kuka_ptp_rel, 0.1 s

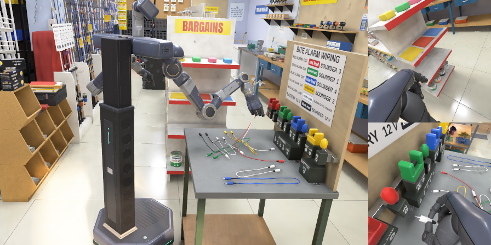R joints 44 43 -25 80 -15 -105 117, 499 -538 144, 51 -19 -84, -66 -71 -24, 0, tips 18 36 106, 19 57 108, 6 45 63, -10 43 56, -22 41 51. L joints 100 46 -77 131 55 -86 30, 375 288 181, 4 -26 -97, -98 -17 0, 72, tips 15 12 123, 15 -106 124, 6 -44 74, -10 -40 66, -21 -39 59. Torso joints 627. Base. Camera -1055 -1277 661, 72 61 -33, 66 -75 5

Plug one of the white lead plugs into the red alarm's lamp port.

R: PTP_REL {A1 -1.48, A2 0.79, A3 -0.12, A4 -2.40, A5 0.86, A6 0.83, A7 2.86}
R: GRIP(0.0)
R: SET_thumb({thumb_x 0.0, thumb_y -1.0, thumb_z 0.5})
L: PTP_REL {A1 0.00, A2 0.04, A3 0.07, A4 0.04, A5 0.07, A6 -0.04, A7 0.02}
